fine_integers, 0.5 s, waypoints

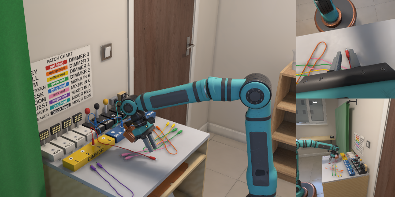R 446 342 63, -46 -23 -86, -45 89 0, 26. Camera -710 1126 949, 76 -50 -41, -54 -84 2
44594,34244,6252,6092,-25412,1695,2566

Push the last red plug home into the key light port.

44912,34619,1776,6041,-24697,1913,2566
